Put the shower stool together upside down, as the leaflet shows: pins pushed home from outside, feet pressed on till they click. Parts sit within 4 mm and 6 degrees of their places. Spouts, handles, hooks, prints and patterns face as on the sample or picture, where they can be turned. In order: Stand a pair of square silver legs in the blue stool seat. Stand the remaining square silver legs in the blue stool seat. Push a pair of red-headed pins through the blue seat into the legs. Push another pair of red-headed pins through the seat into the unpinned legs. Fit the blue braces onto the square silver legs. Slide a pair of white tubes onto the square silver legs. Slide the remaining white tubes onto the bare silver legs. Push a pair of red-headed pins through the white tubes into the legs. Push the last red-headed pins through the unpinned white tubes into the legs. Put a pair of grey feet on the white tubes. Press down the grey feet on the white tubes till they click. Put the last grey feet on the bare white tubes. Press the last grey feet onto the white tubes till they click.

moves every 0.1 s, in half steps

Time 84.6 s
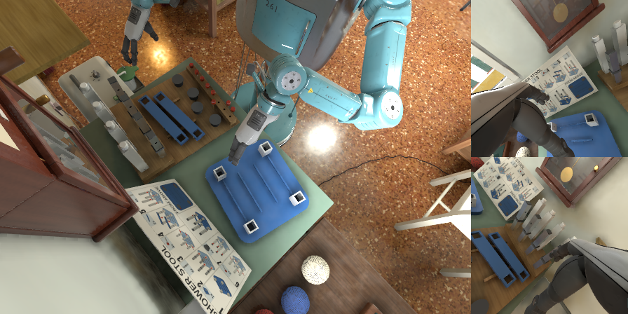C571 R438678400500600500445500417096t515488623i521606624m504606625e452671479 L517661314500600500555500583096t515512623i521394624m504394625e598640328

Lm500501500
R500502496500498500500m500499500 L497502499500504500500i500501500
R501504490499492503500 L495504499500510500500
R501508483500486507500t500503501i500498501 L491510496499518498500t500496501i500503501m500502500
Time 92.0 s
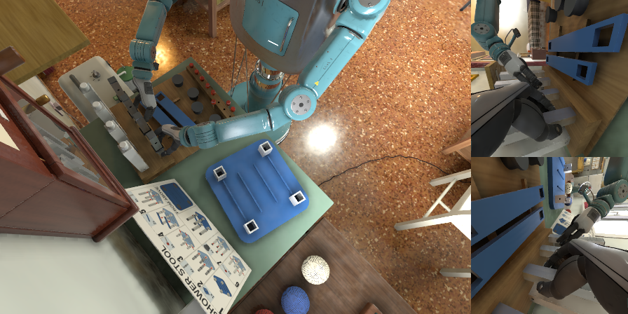C571 R426716359443571458559500419023t515528624i521566626m504566625e452675467 L449716328444571457560500420022t515472625i521435626m504435626e555663347

Rt501504499i500497499 Lt500501500i500502500
Rt501513496i500492497m500498498 Lt501491497i500507497m500502498
Rt502521493i499486495m500494497 Lt502482494i499512495m500505497
Rm500493497 Lt503475492i499516494m500507497
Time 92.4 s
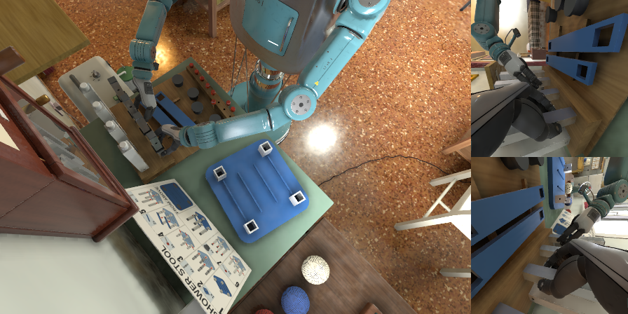C571 R426716359443571458559500419019t515530624i521564625m504565625e452675467 L449716328444571457560500420019t515471624i521437625m504436625e555663347

R500500500t502520493i499485495m500492497 Lt502477492
Rm500492498
hold
Lm500507497
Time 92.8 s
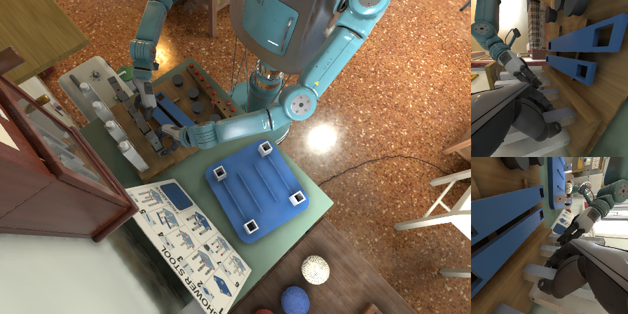C571 R426716359443571458559500419019t515530624i521564625m504564625e452675467 L449716328444571457560500420018t515470624i521437625m504436625e555663347

hold
R500492500 L500490500
R500474500 L500474500
R500452500500502500500 L500452497
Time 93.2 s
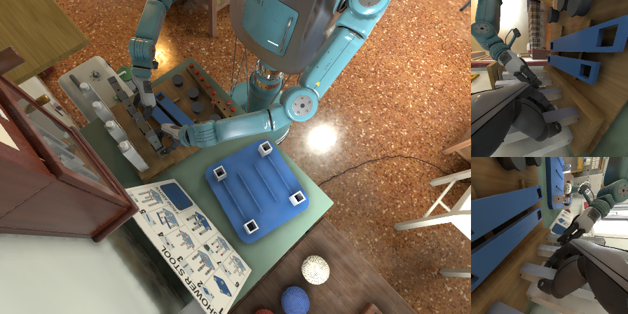C571 R426713359443571459559500419019t515530624i521564625m504564625e452674467 L449713328444571457560500420018t515470624i521437625m504436625e556662345

R501438502 L502436499500502500500
R514436511503502497500 L517434489502506499500e521470465
R534444529508506494500 L539442468502512496500e535470461
R555458533509508492500 L557460453502514496500e542480463
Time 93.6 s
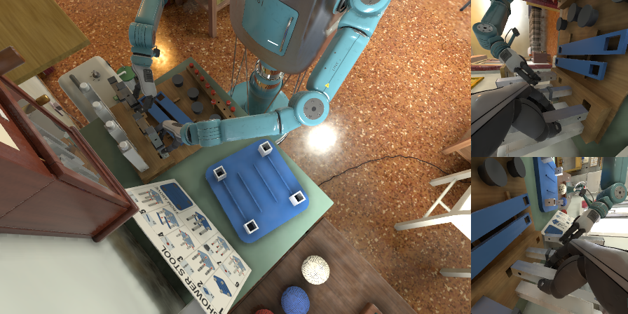C571 R431701363443574463556502417019t515530624i521564625m504564625e449672469 L454701323443572461556499417018t515470624i521437625m504436625e561657339

R570474523507508496500 L562476449500512497500
R569484506504506499500 L550486460500508500500
R552488494503506500500 L531490475
R529490492 L515492487
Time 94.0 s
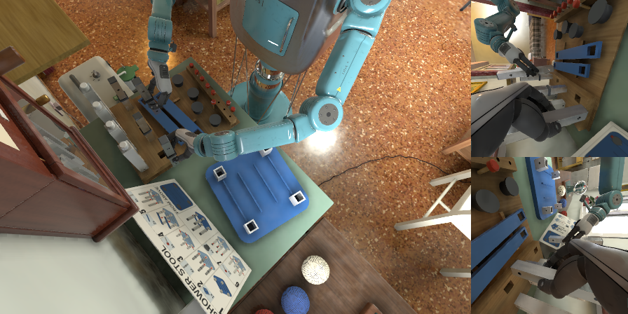C571 R443698364442575468552504415019t515530624i521564625m504564625e452675469 L463698316441572464551499414018t515470624i521437625m504436625e568656334

R513496494
hold
Rt500520493
hold
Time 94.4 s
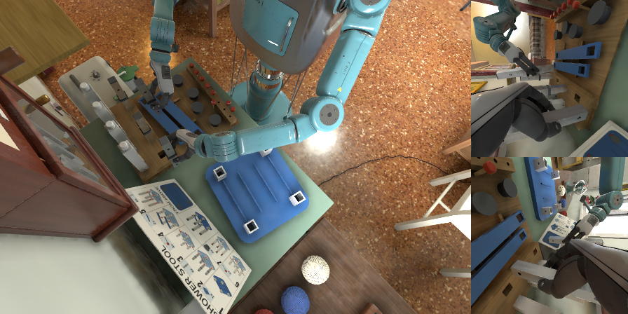C571 R444698364442575468552504415019t515530624i521564625m504564625e453676467 L464698316441572464551499414018t515470624i521437625m504436625e569656334

B500501500
B500508502
B501520505
R503498497 B501535508
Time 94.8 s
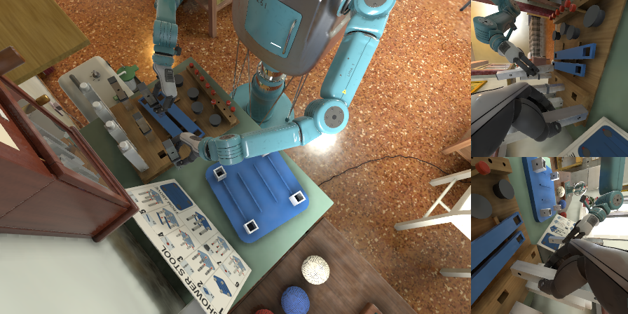C571 R448698359443575467553503415019t514530624i521564625m504564625e456676464 L468697312442572463552499415018t515470624i521437625m504436625e572656331

B501547511
B501555513
B502559514
B502559514
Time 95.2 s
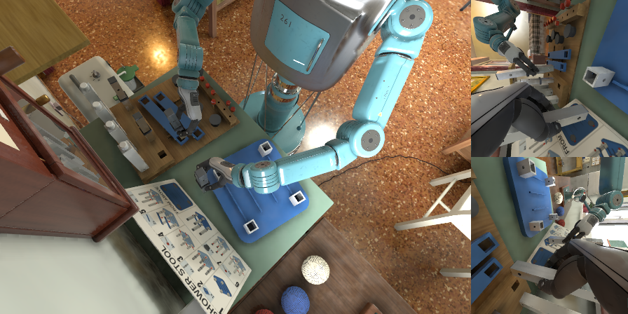C571 R470698337444575465557504418019t514530624i521564625m504564625e472676444 L492698291443572461556499417018t515470624i521437625m504436625e594656316

Lt501478492 B502555513
B501548511
B501537509
B501523506
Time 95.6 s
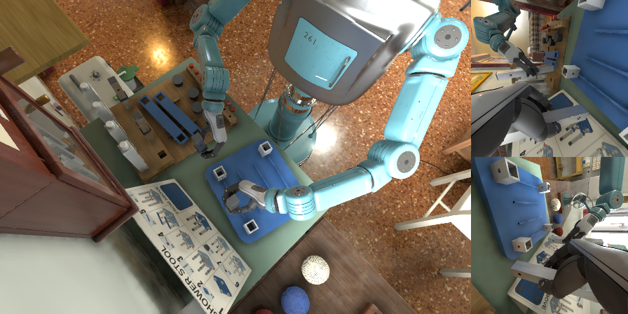C571 R488697321445575464559504419019t514530624i521564625m504564625e487676427 L512698275444572459558499419018t515470624i521437625m504436625e614656303

B500509502
hold
hold
hold
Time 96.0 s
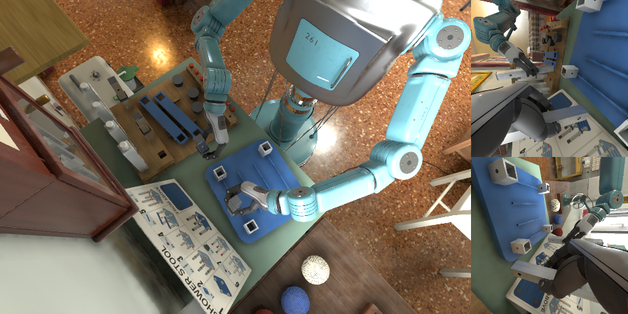C571 R488698321445575463559504419019t514530624i521564625m504564625e489676425 L512698275444572459558499419018t515470624i521437625m504436625e616656301

Rt502520493i500486496m501492496
hold
L500498500
hold
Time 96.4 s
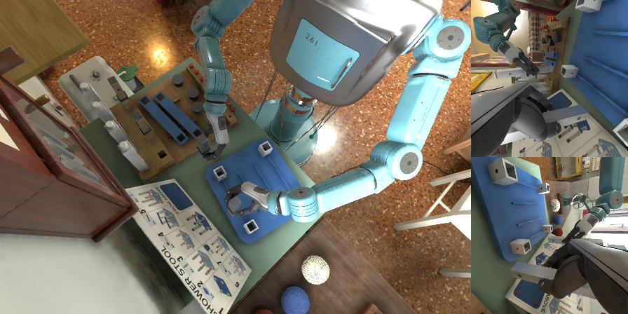C571 R488698321445575463559504420019t515530624i522564625m505565625e489676425 L512698275444572459558499419018t515470624i521437625m504436625e616656301

hold
hold
hold
R510496493500502500500 L512498492500502500500
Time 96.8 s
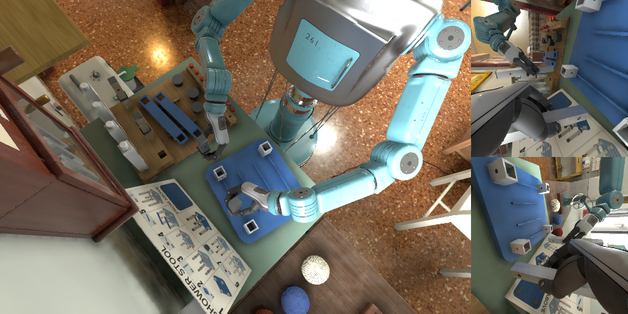C571 R489698321445575463559504419019t515530624i522564625m505565625e489676425 L512698275444572459558499419018t515470624i521437625m504436625e616656301

R520494484498506501500 L525496483501504502500
R535494473496510501500 L541494472501506502500
R544494465493512500500 L551494465501508502500
R546498464491512501500 L553496461499510503500
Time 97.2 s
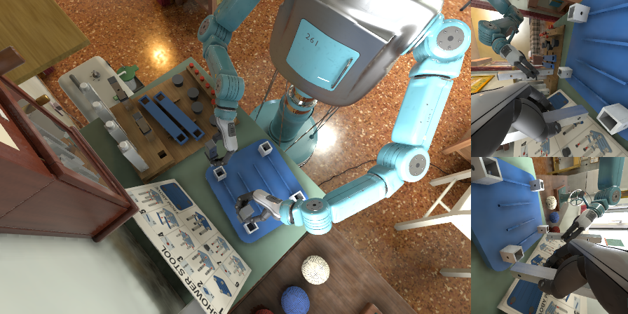C571 R495697316443574465554502416019t515530624i522564625m505565625e494678419 L520697270442572462555500416018t515470624i521437625m504436625e620656300

R542500466491510501500 L551500465499510503500
R532502476491508501500 L541502474501506502500
R521502485492506503500 L529504482501504502500
R510502493 L513502491
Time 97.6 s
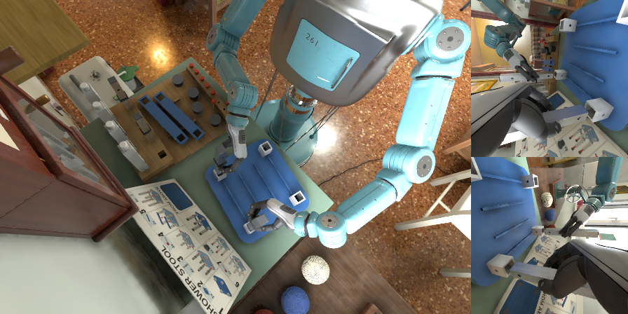C571 R502697310439571464548497413019t515530624i522564625m505565625e501682414 L529697264439571466550501413018t515470624i521437625m504436625e624656299

hold
R500500500
hold
hold
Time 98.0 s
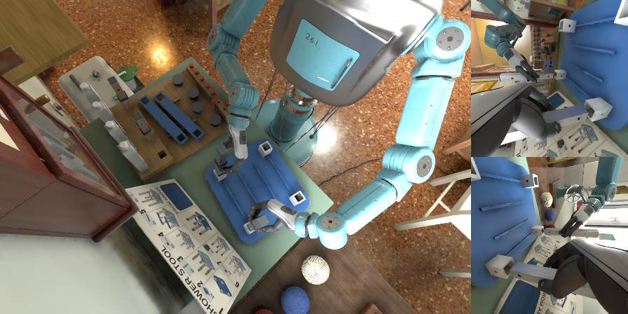C571 R502697310439571464549497413019t515530624i522564625m505565625e502682414 L529697264439571466550501413018t515470624i521437625m504436625e624656299

R500508500t503520493 L501508502
R500516500501500497500 L501516502499502498500
R501520502 L501522502
R500520500 L500522500500500500500
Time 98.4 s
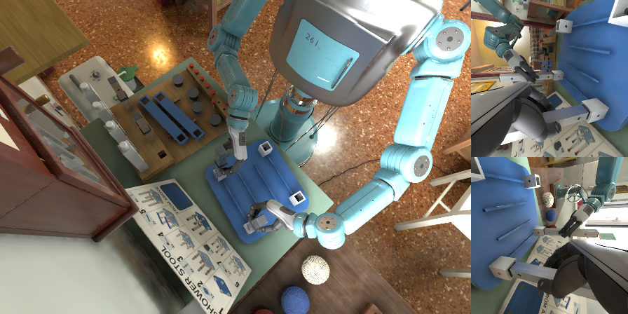C571 R502701310440572464548497413019t516530624i522564625m505564624e502683415 L529701264439571466549501413018t515470624i521437625m504436625e623657300

R500522500 L502522499
R500518500 L502518499
R501510502 L500510500
R501504502
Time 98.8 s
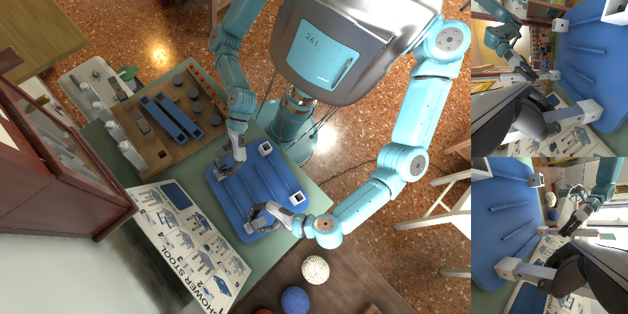C571 R502704310440572464548497413019t516530624i522564625m505564624e503683416 L529704264439571466550501413018t515470624i521437625m504436625e622658301

hold
hold
R500510500 L501512502
R500522500 L501524502
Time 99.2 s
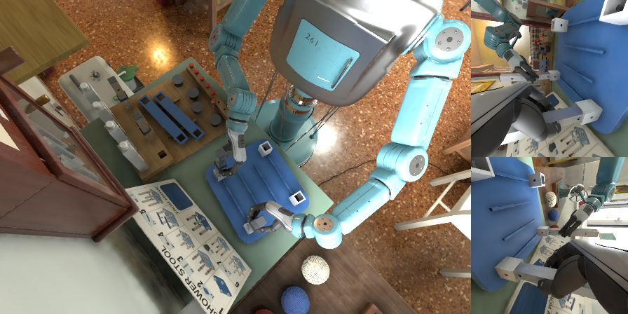C571 R502705310440572464549497413019t516530624i522564625m505564625e503684416 L529706264439571466550501413018t515470624i521437625m504436625e622658301

R501532502 L498532501
R501530502 L498530501
R500526500 L499528503
R500520500 L503520501
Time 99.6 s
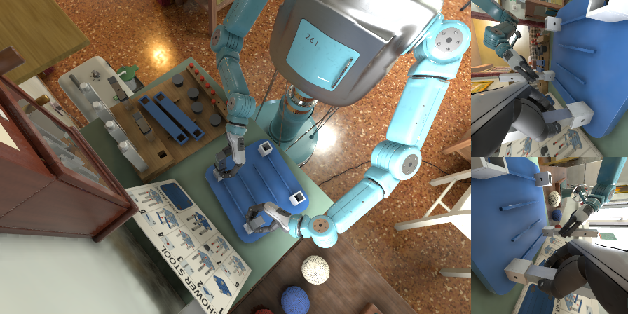C571 R502711310440572464549497413019t516530624i522564625m505564624e505685417 L529712264439571466550501413018t514470624i521437625m504436625e619661303

L500510500
R501502502 L500502500
hold
hold
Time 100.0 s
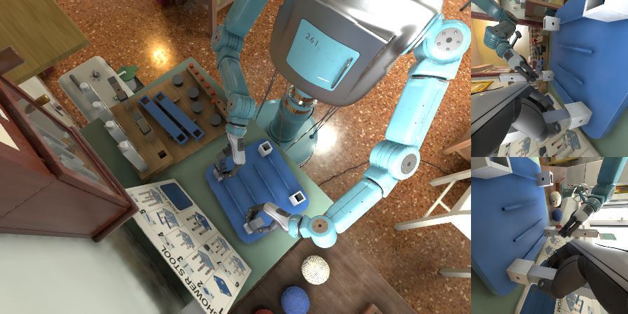C571 R502712310440572464549497413019t515530624i522564625m505564624e505685417 L529713264439571466550501413018t514470624i521437625m504436625e619661304

hold
R500502500t502513496i499492497m500495498 L500502500t501487496i500510497m500505498
Rt500502500i500499500m500499500 Lt500498500i500502500m500501500
Rt500499500i500501500m500501500 Lt500501500i500499500m500499500
Rt500499500i500502500m500502500 Lt500501500i500498500m500498500
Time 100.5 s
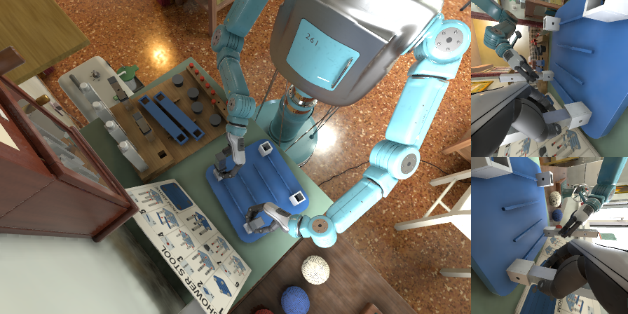C571 R502712310440572464549497413022t515528624i522565625m505566625e505685417 L529713264439571466550501413022t514473624i521436626m504435625e619661304

Rt500499500i500502500m500502500 Lt500501500i500498500m500498500
Rt500498500i500502500m500502500 Lt500502500i500497500m500497500
Rt501492500i500507500m500507500 Lt501507500i500492500m500493500
R500498500i500508500 Lt501507500i500492500m500492500
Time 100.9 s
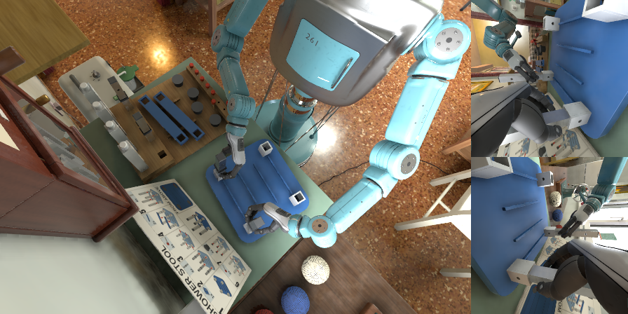C571 R502713310440572464549497413032t515524624i522570625m505571625e505685418 L529713264439571466550501413032t514477624i521430626m504430625e619661304

Rt500494500i499506500m499505500
hold
hold
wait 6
L501498502
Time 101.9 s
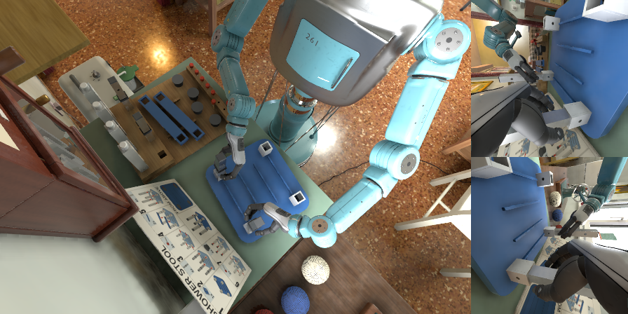C571 R502712310440572464549497413039t515520624i521574625m504574625e505685417 L529713264439571466550501413039t515480624i521426626m504425625e619661304

R505494504 L507494503
R516482509 L515482507e534496489
R523470516499500498500 L523470513
R529462521497502492500 L530462518
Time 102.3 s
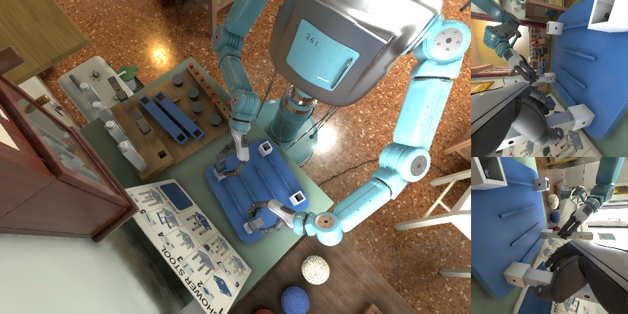C571 R505708312441572464548496413039t515520624i521574625m504574625e506686418 L532708266439571465550501413039t515480624i521426626m504425625e625660302

R528464527493504483500t500499500i500501500m500501500 L531464525500498500500t500501500i500499500
R520476532489504474500 L525474533500496500500
R507488539486506469500 L518484541500494500500
R499498544486508466500 L514492549
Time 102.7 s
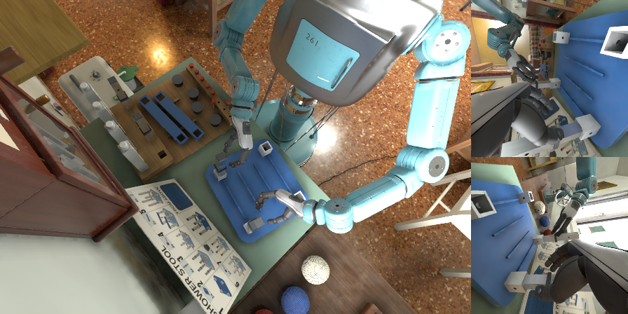C571 R509704319454579459543479412041t515519624i521575625m504575625e506688426 L537703273440571463553500415040t515481624i521425626m504425625e638660301

R492506549491510465500t500499500m500501500 L511496555498496501500t501501500m500499500
R483510550492512464500 L509502562500496500500
R475512549492512464500i500501500 L506502566500496500500i500499500e534496503
R469514543493512466500 L506504566500496500500t500501500
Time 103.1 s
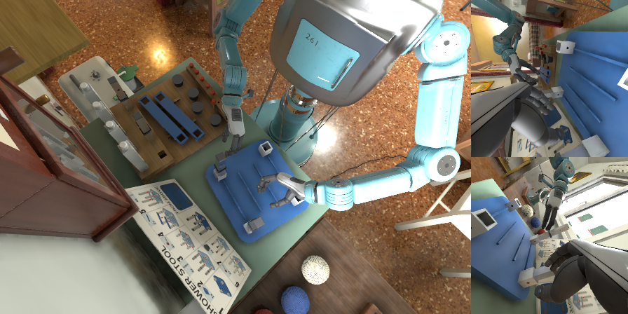C571 R506706329472586457528465411042t515518624i521575625m504576625e505689439 L539703286442571461555500417042t515481624i521425626m504425625e646661302

R462512536496514466500t500499500 L507504563500496500500
R455510526498514465500 L507504563502496499500
R449506518499514467500 L507500556502496499500
R447502507498514470500 L507498549502496499500
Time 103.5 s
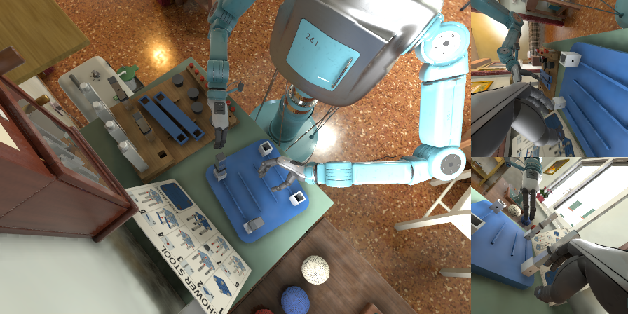C571 R497708335490590458509458410043t515518624i521576625m504576625e502686447 L541704298443572459558500419042t515482624i521424626m504425625e650661303

R452498497500512476500m500501500 L507498539502496499500t500501500m500499500
R461496493502508482500 L505498525
R475494493501506487500 L503498515
R488496496
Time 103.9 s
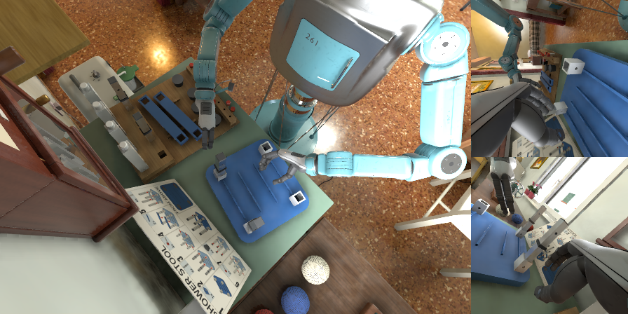C571 R491707333499591458499458409044t515518624i521576625m504577625e498684446 L542703303444572459559500419043t515483624i521424626m504424625e652662304

hold
hold
hold
B500494495
B500481484
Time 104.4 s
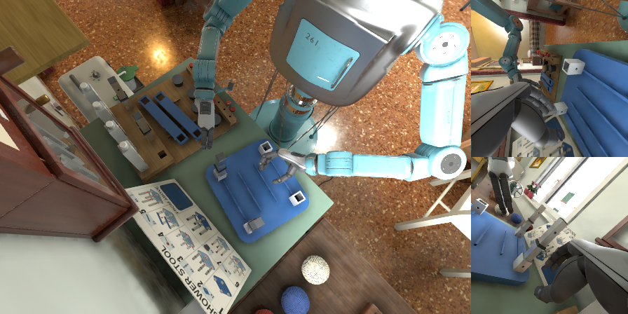C571 R490707334498591458498458409044t515518624i521576625m504577625e497684447 L541703304444572459559500419044t515483624i521424626m504424625e651662304

B499466472
B498454461
B497446455
B497443452
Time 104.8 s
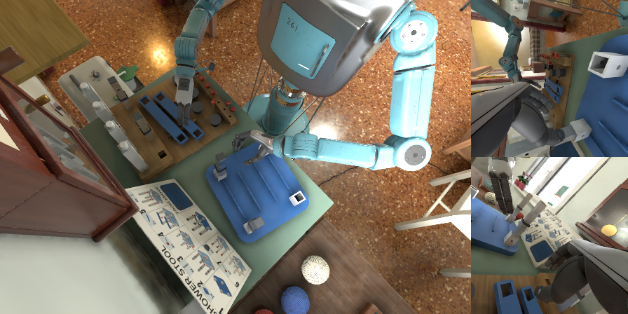C571 R467707359494591459488458410044t515518624i521576625m504577625e488684470 L515703323440572466549500413044t515483624i521424626m504424625e625662311

B497445454
B497452459
B498463469
L504500498501500501500 B499477480
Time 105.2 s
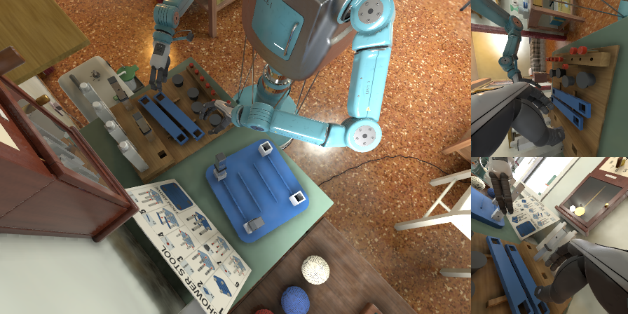C571 R445707390489591459477458412044t515518624i521576625m504577625e479684497 L488703349436572473538500408044t515483624i521424626m504424625e596662323

hold
hold
hold
hold
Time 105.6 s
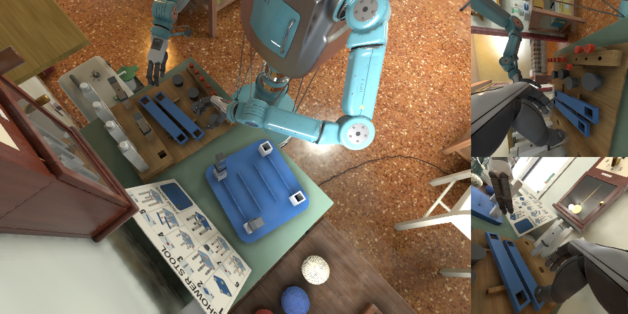C571 R444707392488591460476458412044t515518624i521576625m504577625e479684500 L486703351435572475537501407044t515483624i521424626m504424625e593662324

hold
hold
hold
R490500502500502494500 L492502501500498500500
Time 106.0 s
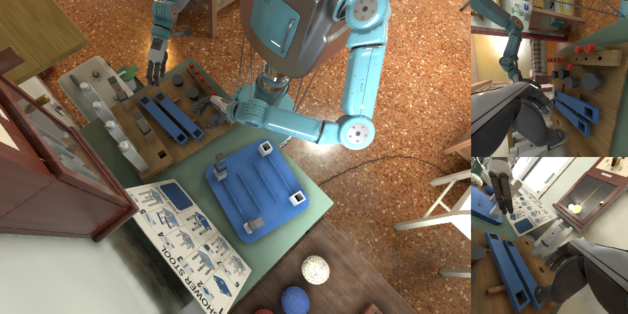C571 R444707392488591460476458412044t515518624i521576625m504577625e479684500 L486703351435572475537501407044t515483624i521424626m504424625e593662324

R476500506498506487500 L480502501
R461498508494510479500 L469504499499496502500
R451500510493512475500 L460506497499494502500
R443502511492514472500 L453506499499492502500
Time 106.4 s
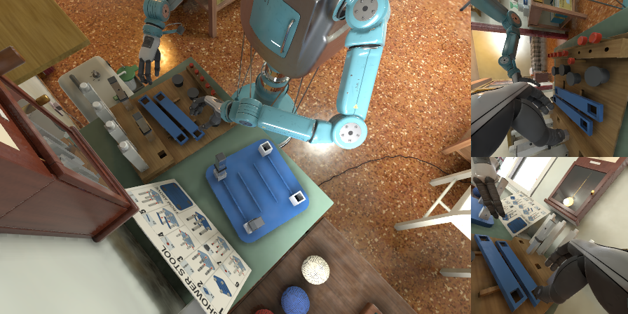C571 R437707394498590457465459415044t515518624i521576625m504577625e476682499 L480704351436572472540500408044t515483624i521424626m504424625e588664326

R441504510492516469500 L448506499499490502500
R442506505492516467500 L448506499499490502500
R444506504495518466500 L448506499499490502500
R445508499496518468500 L446504498499490502500
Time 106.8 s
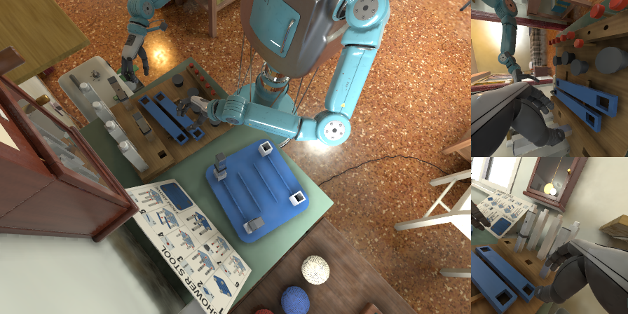C571 R426708395514587452447466423044t515518624i521576625m504577625e472680496 L469706350437571467546500411044t515483624i521424626m504424625e578667329

R449508495496518468500 L446504498500490500500
R452508488496518468500 L447504496500490500500
R455506482496518468500 L449504498500490500500
R459502474498518469500 L448504499500490500500
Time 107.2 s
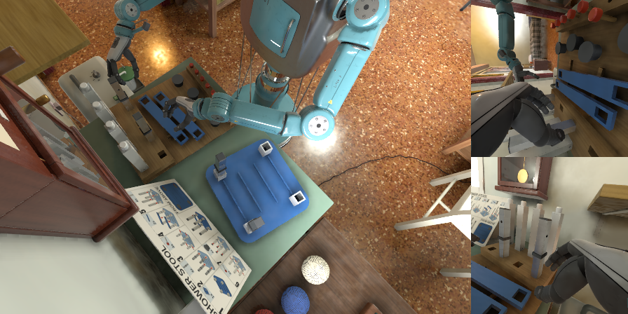C571 R416709393528580447431478431044t515518624i521576625m504577625e468678487 L458707350440571463552500415044t515483624i521424626m504424625e568668334

R462498467499520467500 L446504498500490500500
R470494461499518470500 L450504496499490502500
R476492461501516474500 L457502497500492500500
R484492467503512481500 L469502499500494500500
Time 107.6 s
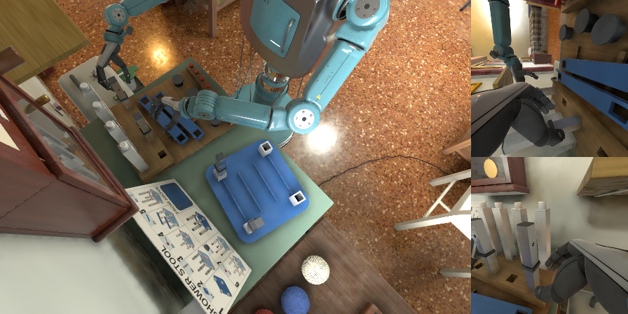C571 R410708386537573443421493440044t515518624i521576625m504577625e464674476 L449707349442571459558500418044t515483624i521424626m504424625e558668339

R490494475501508487500 L479502500500496500500
R496496486500504494500 L489500501
R498498496
hold
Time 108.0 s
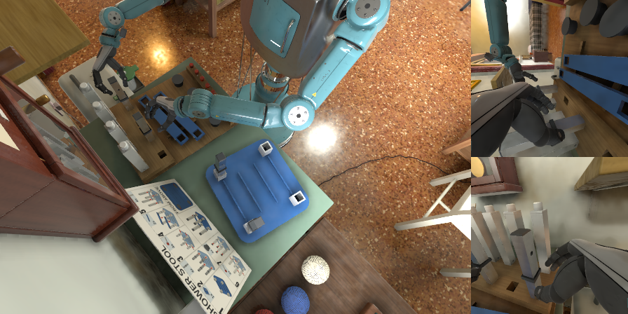C571 R408707381540571442417500444044t515518624i521576625m504577625e463672472 L445707349443571458559500420044t515483624i521424626m504424625e555667341

hold
hold
hold
L500500497
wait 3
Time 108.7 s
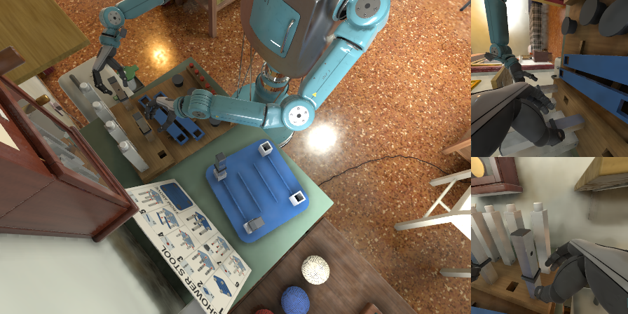C571 R408707381540571442417500444044t515518624i521576625m504577625e463672472 L445707349443571458559500420044t515483624i521424626m504424625e555667341

R505512491 L492512493
R510522482 L484524488500498500500
R515530473 L476532482
R518534473 L473532482
